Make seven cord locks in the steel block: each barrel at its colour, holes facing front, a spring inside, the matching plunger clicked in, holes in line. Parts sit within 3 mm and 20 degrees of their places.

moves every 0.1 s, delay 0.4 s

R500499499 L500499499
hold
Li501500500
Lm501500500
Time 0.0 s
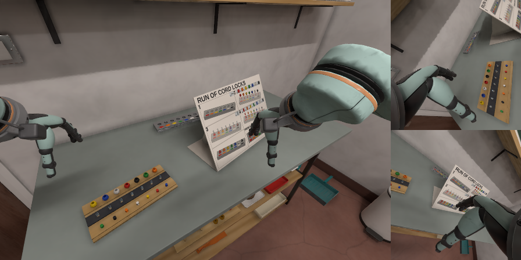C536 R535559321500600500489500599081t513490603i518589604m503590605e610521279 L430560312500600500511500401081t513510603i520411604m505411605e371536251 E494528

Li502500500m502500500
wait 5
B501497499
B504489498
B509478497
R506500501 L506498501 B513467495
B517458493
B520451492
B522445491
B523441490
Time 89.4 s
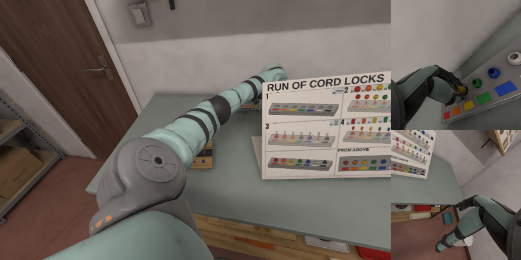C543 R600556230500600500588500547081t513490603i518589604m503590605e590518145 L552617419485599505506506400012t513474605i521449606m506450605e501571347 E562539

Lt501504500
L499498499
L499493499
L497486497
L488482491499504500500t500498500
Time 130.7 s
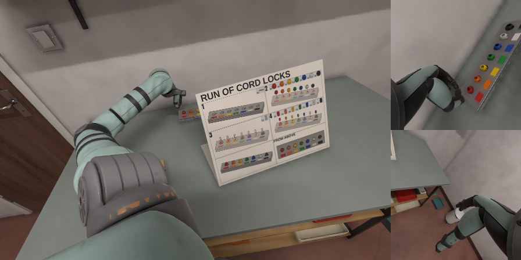C543 R600556230500600500588500547081t513490603i518589604m503590605e591518145 L464608413500600499485499401000t515469590i516454592m505464558e417572331 E562539

L502500498503500517500
L502500499502500517500
L502501499502500517500
L501501498503500516500
L501501498503500516500
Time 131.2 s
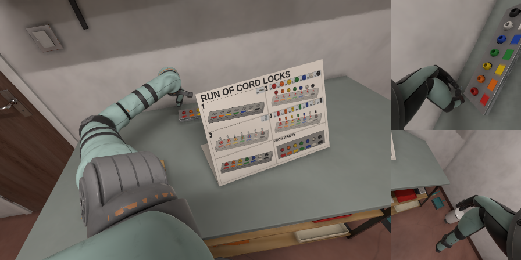C543 R600556230500600500588500547081t513490603i518589604m503590605e591518145 L464608414481598503485500401000t515469590i516454592m505464558e419569335 E562539

L501502498503500517500
L502502498503500517500
L502502498502500517500
L501501499502500517500
L501501499503500516500
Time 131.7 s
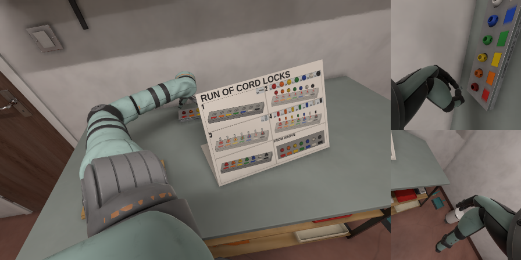C543 R600556230500600500588500547081t513490603i518589604m503590605e591518145 L464610414448585508486500401000t515469590i516454592m505464558e427564342 E562539

L501502498503500516500
L501502498502500516500
L501500498502500514500
L501500498502500511500
L500499499501500506500
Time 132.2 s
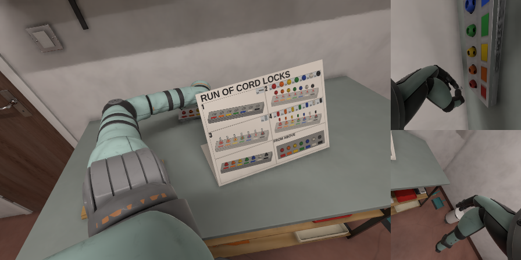C543 R600556230500600500588500547081t513490603i518589604m503590605e590518145 L465611414423563511486500401000t515469590i516454592m505464558e435567346 E562539

hold
hold
L499502498
L500505498
L500506498
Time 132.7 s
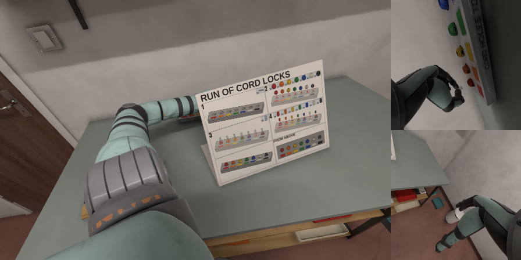C543 R600556230500600500588500547081t513490603i518589604m503590605e590518145 L465612414412547512486500401000t515469590i516454592m505464558e439571347 E562539

L500506498501501500500
L499505499
L499505499500500499500
hold
hold
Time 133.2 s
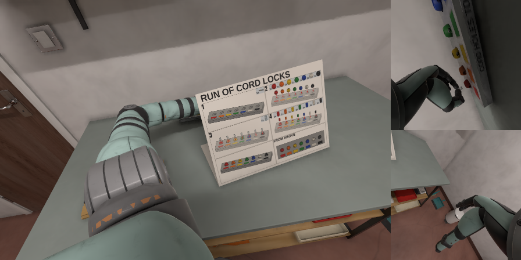C543 R600556230500600500588500547081t513490603i518589604m503590605e590518145 L465614414412547512486500401000t515469590i516454592m505464558e440572347 E562539

hold
hold
hold
hold
L500497498
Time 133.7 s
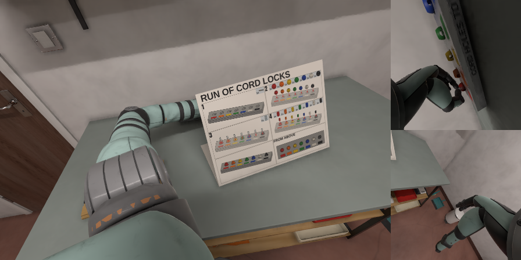C543 R600556230500600500588500547081t513490603i518589604m503590605e590518145 L465617414413547513485500401000t515469590i516454592m505464558e440573346 E562539

hold
L500498499
hold
hold
hold
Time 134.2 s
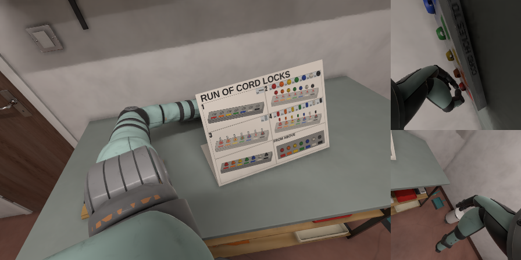C543 R600556230500600500588500547081t513490603i518589604m503590605e590518145 L465617414413547513485500401000t515469590i516454592m505464558e440573346 E562539

Lt500499500i500501499
Lt500501500i500499500
hold
Lt500502500i500498500
Lt500504500i499495500m500500501
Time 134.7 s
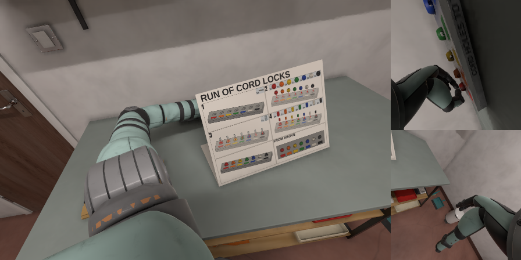C543 R600556230500600500588500547081t513490603i518589604m503590605e590518145 L465617414413547513485500401000t515469591i516454592m505464558e440573346 E562539

Lt500502500m500500502
hold
Li500499500m500500502
L499493499m500500502
L499486499m500500502
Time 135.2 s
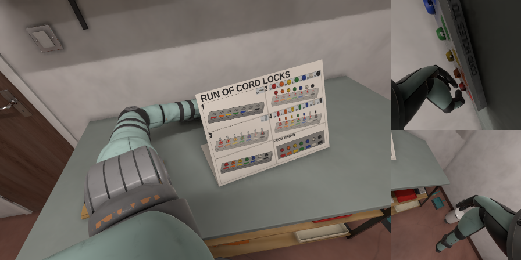C543 R600556230500600500588500547081t513490603i518589604m503590605e590518145 L465617414413547513485500401002t515472591i515451592m505464558e440573346 E562539

L500482498
L500481498
L499486499e499491502
L499493499
hold
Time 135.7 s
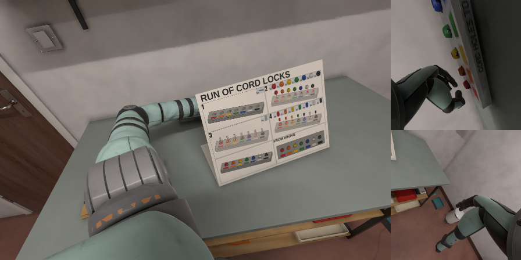C543 R600556230500600500588500547081t513490603i518589604m503590605e590518145 L465613414413547513485500401004t515472591i515449592m505464561e439572346 E562539

hold
L499498499500500496500
L499497499499500491500
L498496498498500487500
L498496498497500484500
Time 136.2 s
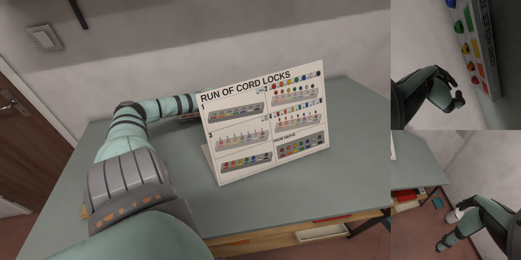C543 R600556230500600500588500547081t513490603i518589604m503590605e590518145 L465609414413547513485500401004t515472591i515449592m505464562e439569347 E562539

L498496499497500483500
L498496499498500483500
L498496499498500483500
L498497499497500483500
L498497499497500483500
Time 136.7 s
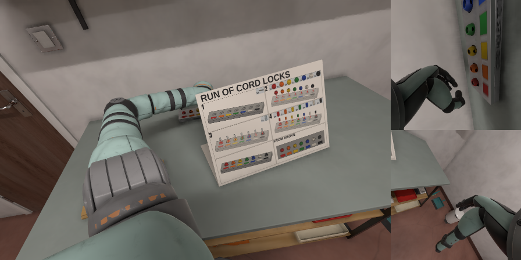C543 R600556230500600500588500547081t513490603i518589604m503590605e591518145 L465609414427568511485500401004t515472591i515449592m505464562e432563345 E562539

L497497499498500484500
L497497499498500484500
L497497499497500483500
L498497499497500483500
L498498499498500483500
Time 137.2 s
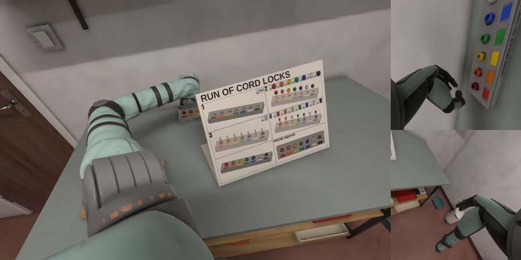C543 R600556230500600500588500547081t513490603i518589604m503590605e591518145 L465609414450586507485500401004t515472591i515449592m505464562e426562342 E562539

L497498500498500483500
L497498500498500484500
L497498499498500486500
L498498498498500489500
hold
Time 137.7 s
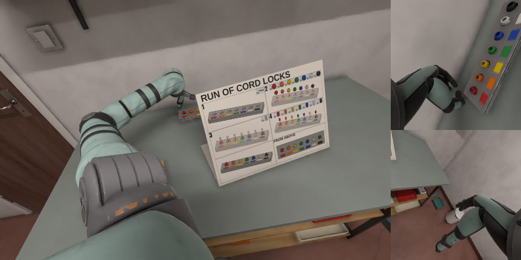C543 R600556230500600500588500547081t513490603i518589604m503590605e591518145 L465609414481598503485500401004t515472591i515449592m505464562e419568336 E562539

hold
L500498499
hold
hold
Lt500503503i499496504m500500504
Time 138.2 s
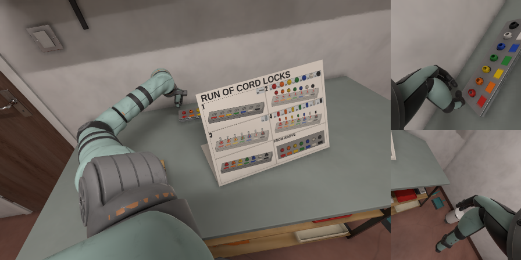C543 R600556230500600500588500547081t513490603i518589604m503590605e591518145 L465609414499600500485500401004t515472591i515449592m505464562e417572332 E562539

Lt500513511i499485512m499496519
Lt500525514i501472513m498477537
Lt501531509i505470507m498458537
Lt499524502i505479500m501452522
Lt498514499i504491499m502471507
Lt498507499i502496499m502484500
hold
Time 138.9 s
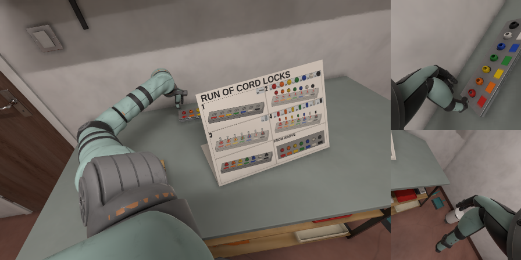C543 R600556230500600500588500547081t513490603i518589604m503590605e591518145 L465609414499600500485500401050t515495605i516421606m503444599e417572332 E562539

hold
Lt500498501i500505501m500503500
Lt500492501i500511501m500509500
Lt500488501i500514501m500512500
Lt500489501i500512500m500512500
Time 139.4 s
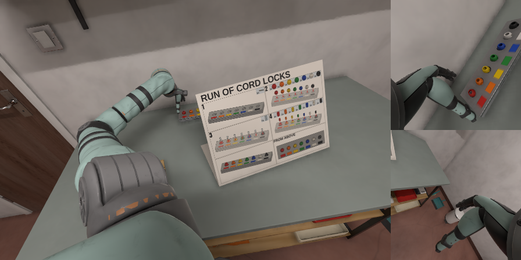C543 R600556230500600500588500547081t513490603i518589604m503590605e591518145 L465609414499600500485500401081t513510603i520411604m505411605e417572332 E562539

Lt500491500i500511500m500512500
Lt500495499i500511500m500512500
Lt500497498i500511500m500512500
Lt500493499i500512500m500512500
Lt500490500i500513500m500512500
Lt500488500i500506500m500508500
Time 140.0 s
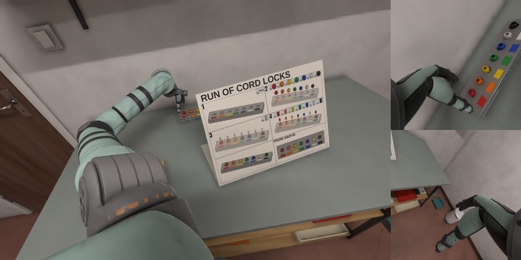C543 R600556230500600500588500547081t513490603i518589604m503590605e591518145 L465609414499600500485500401056t513496606i520429606m505427605e417572332 E562539

Lt500489500i500505500m500505500
Lt500489500m500503500
Lt500499499i500503499
Lt500498499i500503499m500503499
Lt500496500i501500500m500501500
